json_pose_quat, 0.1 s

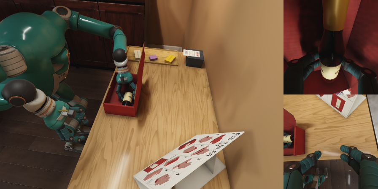R 438 -413 975, 43 14 -89, -3 -99 -17, 45, tips 0 -31 146, 12 31 147, -12 31 147. L 543 -96 815, 24 -41 -88, 97 1 26, 38, tips 0 28 145, 12 -26 146, -12 -29 147. Base. Camera 684 -691 1499, -8 67 -73, 99 14 3
{"right": {"position": [0.438, -0.413, 0.975], "rotation": [0.079, -0.973, 0.031, -0.217], "gripper": 0.045, "thumb": [0.000, -0.031, 0.146], "index": [0.012, 0.031, 0.147], "middle": [-0.012, 0.031, 0.147]}, "left": {"position": [0.543, -0.096, 0.815], "rotation": [0.236, 0.703, 0.668, -0.055], "gripper": 0.038, "thumb": [0.000, 0.028, 0.145], "index": [0.012, -0.026, 0.146], "middle": [-0.012, -0.029, 0.147]}, "base": [0.000, 0.000, 0.000]}

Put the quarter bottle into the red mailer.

{"right": {"position": [0.438, -0.413, 0.974], "gripper": 0.046, "index": [0.012, 0.032, 0.147]}, "left": {"position": [0.543, -0.097, 0.811], "rotation": [0.237, 0.703, 0.669, -0.055], "gripper": 0.023, "thumb": [0.000, 0.004, 0.137], "index": [0.012, -0.008, 0.141], "middle": [-0.012, -0.010, 0.142]}}
